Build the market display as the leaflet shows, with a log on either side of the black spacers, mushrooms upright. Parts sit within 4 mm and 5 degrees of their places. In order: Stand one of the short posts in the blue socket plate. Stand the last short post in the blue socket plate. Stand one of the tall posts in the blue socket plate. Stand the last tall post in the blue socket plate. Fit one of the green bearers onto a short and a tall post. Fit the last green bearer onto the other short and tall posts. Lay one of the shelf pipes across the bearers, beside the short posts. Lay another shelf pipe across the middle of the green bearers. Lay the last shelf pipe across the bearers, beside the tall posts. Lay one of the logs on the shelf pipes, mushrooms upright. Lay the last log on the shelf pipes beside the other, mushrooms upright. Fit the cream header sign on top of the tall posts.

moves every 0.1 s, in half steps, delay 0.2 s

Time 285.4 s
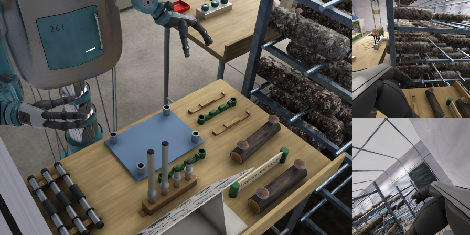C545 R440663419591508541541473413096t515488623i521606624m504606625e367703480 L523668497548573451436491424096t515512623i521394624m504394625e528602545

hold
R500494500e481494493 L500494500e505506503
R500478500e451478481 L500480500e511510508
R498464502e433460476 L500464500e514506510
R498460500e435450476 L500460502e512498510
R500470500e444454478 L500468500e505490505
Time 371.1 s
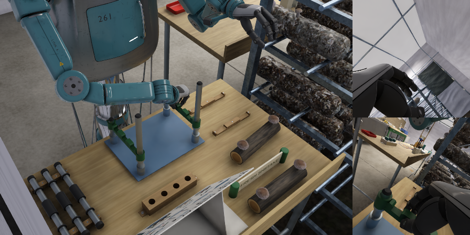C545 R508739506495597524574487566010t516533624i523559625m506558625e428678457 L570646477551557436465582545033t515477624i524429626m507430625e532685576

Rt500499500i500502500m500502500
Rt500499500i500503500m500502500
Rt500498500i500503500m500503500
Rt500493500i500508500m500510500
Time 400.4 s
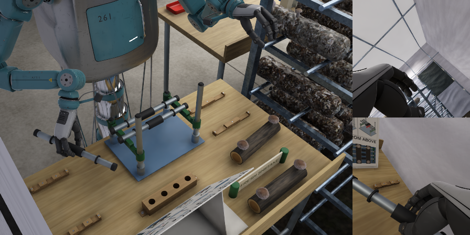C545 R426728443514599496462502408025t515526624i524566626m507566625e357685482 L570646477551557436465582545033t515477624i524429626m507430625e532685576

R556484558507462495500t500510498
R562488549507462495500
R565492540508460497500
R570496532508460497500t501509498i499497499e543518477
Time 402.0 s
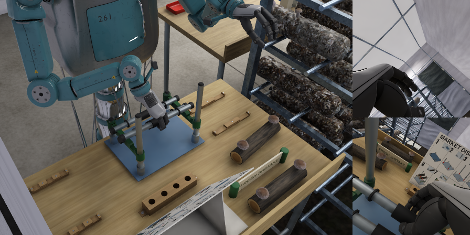C545 R493726471506596526560518422025t515526624i524567625m506566625e404692470 L570646477551557436465582545033t515477624i524429626m507430625e532685576

hold
hold
R498510500502502498500
R498522500502504498500
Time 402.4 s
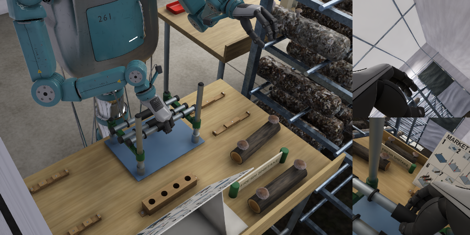C545 R496729471506596526561517423025t515527624i523567625m506566625e406692471 L570646477551557436465582545033t515477624i524429626m507430625e532685576

R498530500
R500530500t501516496
R500522500
R500514500
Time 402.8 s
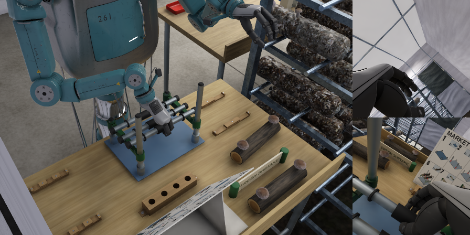C545 R496734471507596527560517422025t515527624i523567625m506566625e404693472 L570646477551557436465582545033t515477624i524429626m507430625e532685576

R500508500
Rt501515496i500493499m500492497
R500498500i500494499
Rt501514496
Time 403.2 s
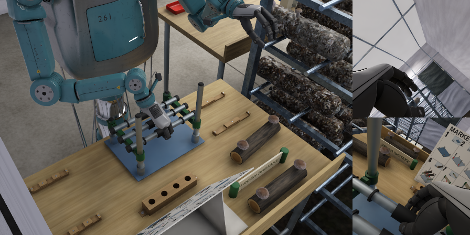C545 R496737471507596527560517422025t515527624i523566625m506566625e404693473 L570646477551557436465582545033t515477624i524429626m507430625e532685576

R500500500t501510498i499496499m499494498 L500502500t500502500i500498499m500497500
Rt500504499i500498499m500498499 L502518500505498503500t500508500i500492499m500491500
Rt500499500i500501500m500501500 L506538499511498506500t500513500i500487500m500486500
Rt500499500i500501500m500501500 L510562498518496511500t500517500i500484500m500484500
Rt500499500i500502500m500502500 L512582498523496515500t500516500i500485500m500485500
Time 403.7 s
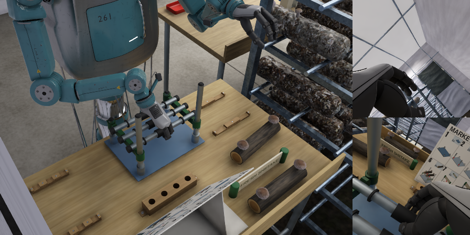C545 R496737471507596527560517422026t515526624i524567625m506567626e404693473 L570647477551558437464581546038t515480624i524427625m507426625e532685576

Rt500498500i500503500m500502500 L512594498525494516500t500510500e497502509
R498496498t500497500i500504500m500503500 L514598498527494516500
R497480494m500503500 L516600498527494516500
R498460488 L515600496527494516500
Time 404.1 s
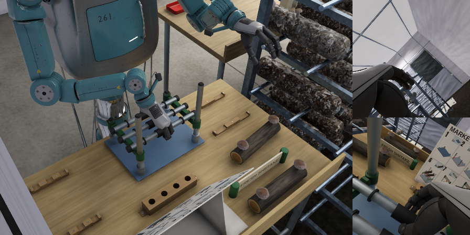C545 R496737471507596527560517422031t515524624i524570625m506570626e404693473 L572667478546574450453567557077t515499624i524407625m507407625e531686577

R497440480 L514600496529494518500
R496426474502498498500e505486467 L515598496529494518500
R501416465503492491500 L515600496527494516500
R505408453504488485500 L514600496527494516500
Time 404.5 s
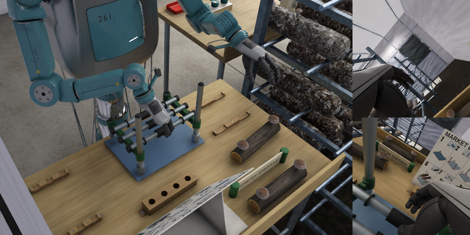C545 R495729469507596527560517422035t515522624i524572625m506572626e405693470 L575686477539586466445551566078t515500624i524407625m507406625e530686576

R504408445503486481500 L514600496527494516500
R503408439498484476500 L516600498527494518500
R497414432491484471500 L515602496527494518500
R489418427485488466500 L515600496527494516500
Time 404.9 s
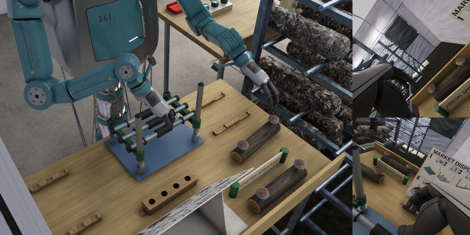C545 R496710460514594530567513427036t515522624i524572625m506572626e404688461 L578708477529595486437530571078t515500624i524407625m507406625e529687570

R478426424476494463500 L514596496525496514500
R470432424470500462500 L512586500520496513500
R458438426464508465500 L509566503513496508500
R448442427459516470500 L505544503
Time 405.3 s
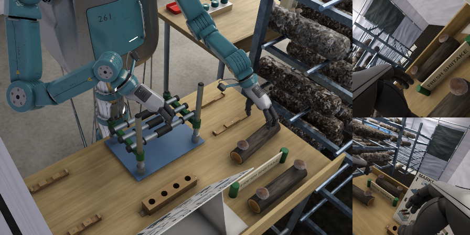C545 R495693444534592521573488433036t515522624i524572625m506572626e394684453 L581729477517598506431507572078t515500624i524407625m507406625e530686560

R441448430454522475500 L504520501
R435454435452526479500 L502506500500500500500
R428462438453528483500 L500500500
R424466439453528487500
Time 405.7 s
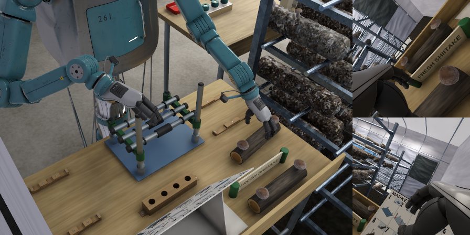C545 R485680427555583490560453436036t515522624i524572625m506572626e378682455 L582740478513598512430500571078t515500624i524407625m507406625e529685556

R424472443454528491500
R427478449459528494500e467512560
R443484462469522497500
R461490474480514499500
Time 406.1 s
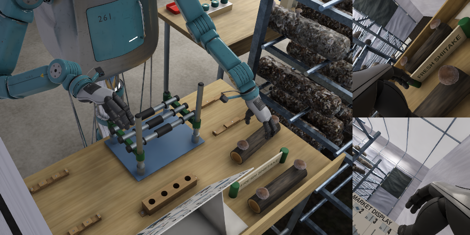C545 R467671412556566449541425448036t515522624i524572625m506572626e364685469 L582740478513598512430500571078t515500624i524407625m507406625e529685556

R479496485488508500500
hold
hold
hold
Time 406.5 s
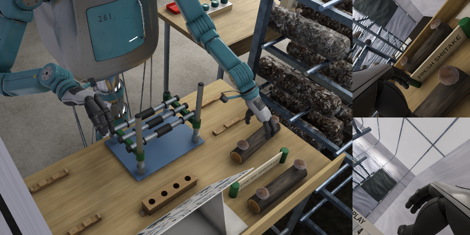C545 R460668406551557436536418455036t515522624i524572625m506572626e363686473 L582740478513598512430500571078t515500624i524407625m507406625e529685556

L505528503
L507560507
L509580509
L510580511
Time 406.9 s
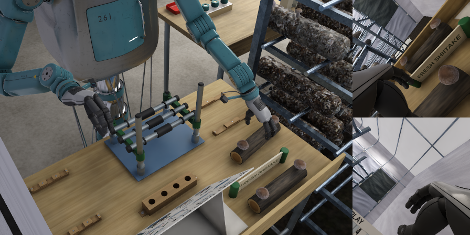C545 R460668406551557436536418455036t515522624i524572625m506572626e363686474 L582742478513598512430500571078t515500624i524407625m507406625e529685556

L507562509
L505538505
L502516502
hold
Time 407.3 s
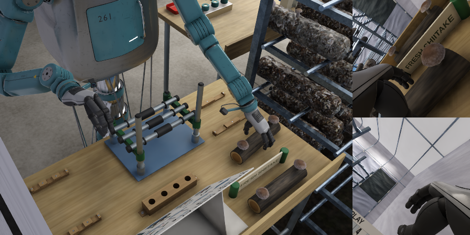C545 R460668406551557436536418455036t515522624i524572625m506572626e363686474 L584757480513598512430500571078t515500624i524407625m507406625e528685551

hold
Lt500497500i499504500m500503500
Lt500491500i499509500m500509500
Lt500488500i500513500m500512500
Lt500488500i500512500m500512500
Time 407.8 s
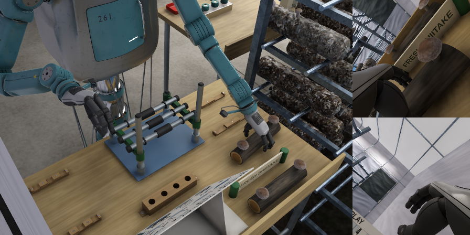C545 R460668406551557436536418455036t515522624i524572625m506572626e363686474 L584759480513598512430500571077t515499624i524408625m507407625e528684550

Lt500497500i500502500m500501500
Lt500488499i499505500m500505499
Lt501476496i499511499m499510498
Lt502469494i499516498m499514497
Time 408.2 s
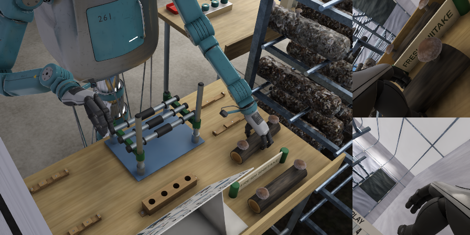C545 R460668406551557436536418455036t515522624i524572625m506572626e363686474 L584759480513598512430500571055t515489624i524419625m507418625e528684550

L500498500t502471494
L500482500t502470493i499518497m500516496
L500464498t502472494i499517497m500515497
L499438494498502500500t502474495i499515498m500513498
L494420489500506500500t502476495i499514498m499511497e519496529
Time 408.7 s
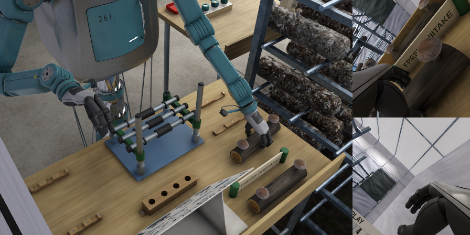C545 R460668406551557436536418455036t515522624i524572625m506572626e363686474 L584758481513598512430500571051t515486624i524420625m507420625e527685551

L484412474500518500500t501479496i499511498m499510497
L469412460500528500500t501481497i499510499m499509498
L460414454500534500500t501482498m500508499
L454418454500536500500t500483498i499509499m500507499
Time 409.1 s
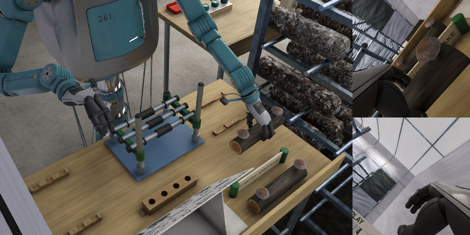C545 R460668406551557436536418455036t515522624i524572625m506572626e363686474 L581740476514598511439500579051t516487625i524421625m506420625e531684557

L449420457500538502500
L443422462502538502500
L438424465502538500500t501482497i499510499m500508498
L433428470500536500500
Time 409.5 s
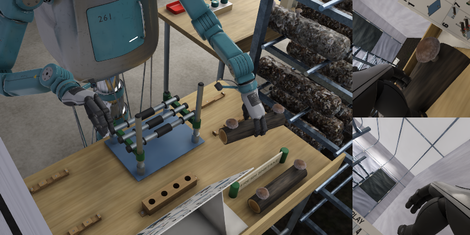C545 R460668406551557436536418455036t515522624i524572625m506572626e363686474 L570724467516598507463499593052t515487625i524420625m507420626e535681555

L429430475500536502500
L424434480500536502500t501481497i499511499m499509498
L419442484500538502500t501480497
L416452491500538502500
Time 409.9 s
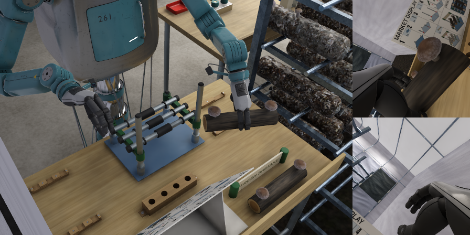C545 R460668406551557436536418455036t515522624i524572625m506572626e363686474 L557711462517598504485499599052t516487625i524420626m507420625e537679554

L415462497500536502500
L411472502500536500500i499511498
L408482508500536500500t500480497
L405492515500538502500
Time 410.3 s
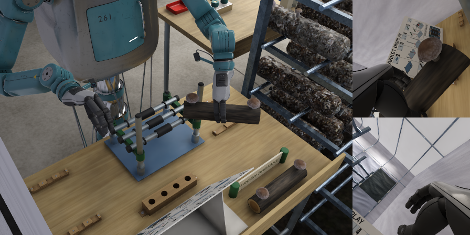C545 R460668406551557436536418455036t515522624i524572625m506572626e363686474 L537702460518598498516499599052t516487625i524420626m506420625e537678551

L404500519500538502500
L402508521500536502500
L400518524500536502500
L401524526500536500500
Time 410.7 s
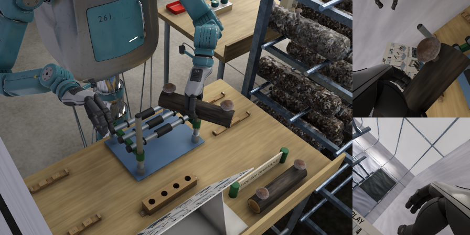C545 R460668406551557436536418455036t515522624i524572625m506572626e363686474 L519701463516598494540499592052t515487625i524420625m506420625e535680552

L403530525500534500500
L402534523500532502500
L404540523498532502500
L410544522498530500500
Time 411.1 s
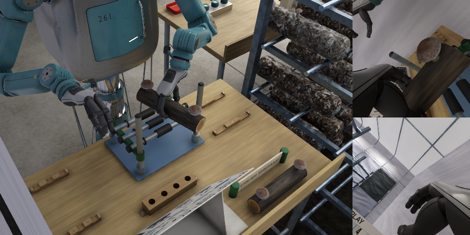C545 R460668406551557436536418455036t515522624i524572625m506572626e363686474 L499708468515598490561499579052t515487625i524420625m506420625e531683553

L422546520500526500500
L440544516500520502500
L463540510500512502500
L483530505
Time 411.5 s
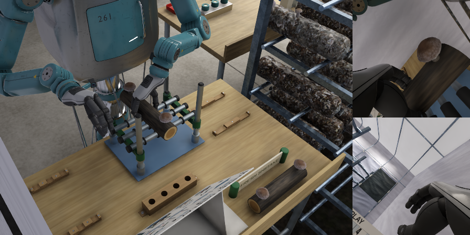C545 R460668406551557436536418455036t515522624i524572625m506572626e363686474 L479719472511598487577499563052t515487625i524420625m506420625e523688554

L494516503
hold
hold
hold
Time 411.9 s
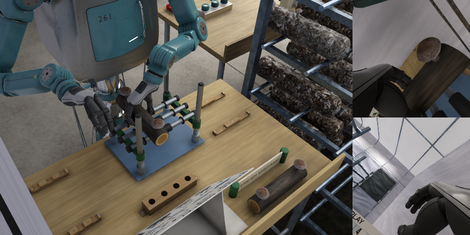C545 R460668406551557436536418455036t515522624i524572625m506572626e363686474 L477724473511599487579500562052t515487625i524420625m506420625e522689555

L500504500498500498500
L500514500
L500520502498500498500
L500518502
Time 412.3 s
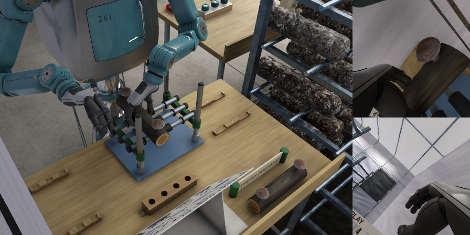C545 R460668406551557436536418455036t515522624i524572625m506572626e363686474 L477726473512598486579500562052t515487625i524420625m506420625e522689556

L498514500
L498510500
hold
hold
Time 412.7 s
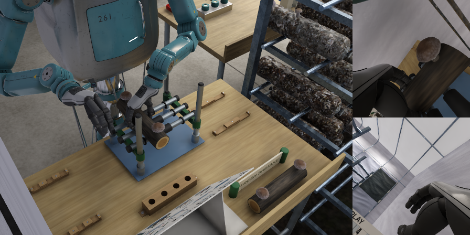C545 R460668406551557436536418455036t515522624i524572625m506572626e363686474 L477729473512598485579500562052t515487625i524420625m506420625e521690557

R513486494504504497500 L502502500t501485498i499508499m500507498
R528470487505508495500 Lt500495500i500503500m500502500
R543452479503510495500 L502502500t500501500i500499500m500499500
R554440471502510498500 Lt500501500i500499500m500499500
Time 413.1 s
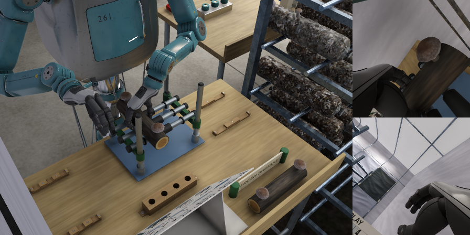C545 R462666405551557436534418453036t515522624i524572625m506572626e364686473 L477729473512598485579500562052t515487625i524420625m506420625e521690557

R557430461500504502500 Lt500501500i500498500m500498500
R553426451497498507500 L500498500t500502500i500498500m500498500
R542430443499494506500 L496480503t500505500i500494500m500494500
R531436442501492504500 L495460507t500510500i500490500m500490500
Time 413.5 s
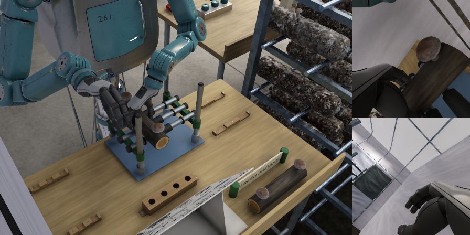C545 R473653398548558434531419451036t515522624i524572625m506572626e381687461 L477730473512598485579500562056t515489625i524418625m506418625e521690557

R519454453500492500500 L493442509t500509500i500491500m500491500
R511472468496492499500 L496430511500498500500
R503486483 L509422503498492502500i500498500
R499496494498498498500 L531424493497484505500
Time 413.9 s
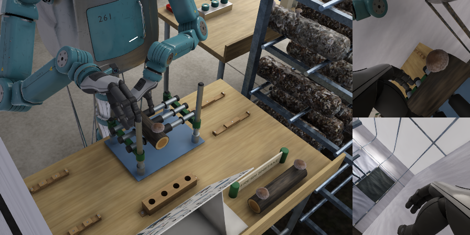C545 R479642388550559436536419453036t515522624i524572625m506572626e389678446 L476720474512598485578500562075t515498625i524408626m506408625e522689556

L562440480495474507500
L586458468491466509500
L597468461492462511500e517494516
L599472460492462511500
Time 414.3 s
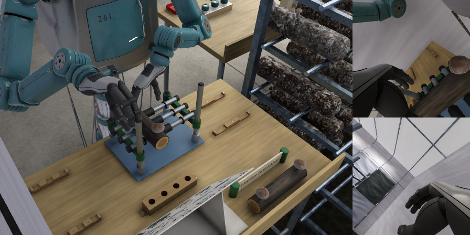C545 R479641386551557436536418455036t515522624i524572625m506572626e388676444 L488705471510598483566506575078t515500625i524407626m506407625e527686556

L601476462491462509500
R500500500 L602480464491462509500
L602482464489464510500
L604484464489464508500
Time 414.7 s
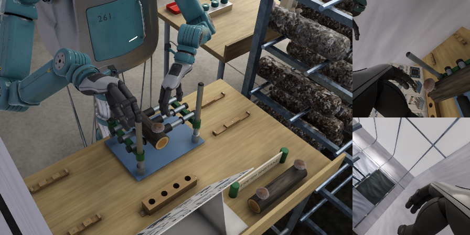C545 R479641386551557436536418455036t515522624i524572625m506572626e388676444 L506700463508598480545515588078t515500625i524407626m506407625e530685557

L604484464491464507500
L602484464491464509500
L602484464491464509500
L602484464491466507500
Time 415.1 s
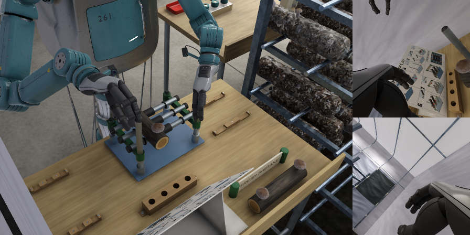C545 R479641386551557436536418455036t515522624i524572625m506572626e388676444 L531696455506597475516524596078t515500625i524407626m506407625e533682556

L604484464491466507500
L602486464491466507500
L602486464491464507500
L602484464491464507500
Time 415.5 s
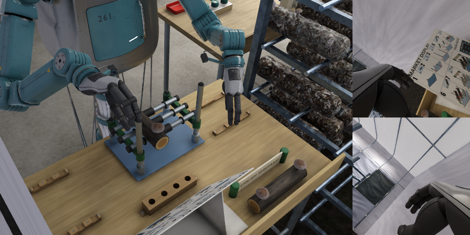C545 R479641386551557436536418455036t515522624i524572625m506572626e388676444 L550693448507595471493530595078t515500625i524407626m506407625e534680552

L602482466491464509500
L602482468491462509500
L596482469491462509500
L589482472491464507500
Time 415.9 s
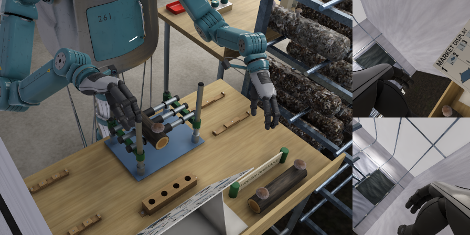C545 R479641386551557436536418455036t515522624i524572625m506572626e388676444 L575689439508594467463534586078t515500625i524407626m506407625e537673540

L570484479493470505500e513464470
L546490485495478505500e513472482
L523494494
L506498497
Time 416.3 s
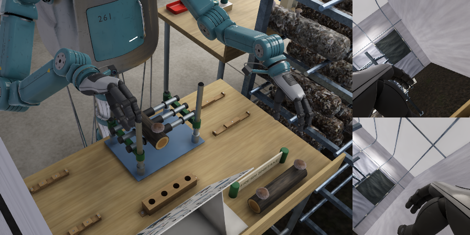C545 R479641386551557436536418455036t515522624i524572625m506572626e388676444 L589686435510593464445535575078t515500625i524407626m506407625e538667534

hold
hold
hold
R502508500 L500508500
R502518500e509526507 L500520500e496522499
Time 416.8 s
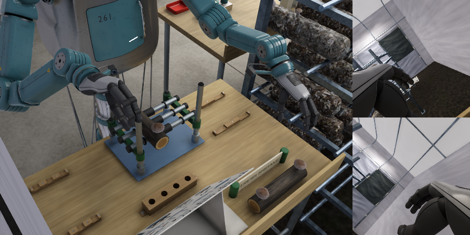C545 R479641386551557436536418455036t515522624i524572625m506572626e388676444 L591686434511593464442536574078t515500625i524407626m506407625e539665533

R500532500e515546508 L500532500500498500500e497540496
R500544498e515558508 L502544500e497552496
R502552498e514560512 L502552500e498554498
R502554500e512558512 L500556500e498554498
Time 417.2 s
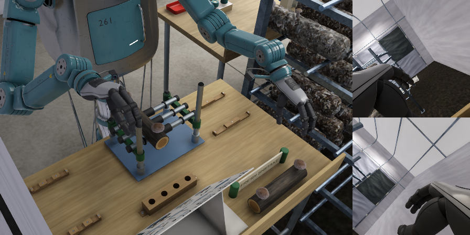C545 R479647386551558436536418455036t515522624i524572625m506572626e391684446 L591692434511593464442536573078t515500625i524407626m506407625e539672532

R500548500e509554507 L500548500e500550500
R500544500e509550503 L500542500e502548498
R500544500e509550503 L500542500e502548500
R500542500e509550503 L500544500e502548498
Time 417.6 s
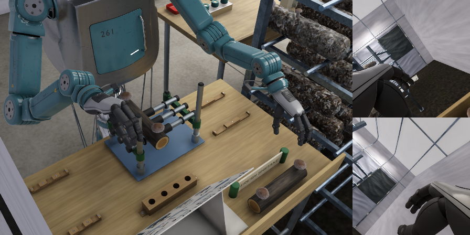C545 R479657386551557436536418455036t515522624i524572625m506572626e392693448 L591702434511593464442536573078t515500625i524407626m506407625e538681532

R500540500e508546499 L500540500e504548497
R500540500e508546499 L500540500e504548497
R500540498e510548500 L502540500e504548497
R500540500e510548500 L502542500e504550497
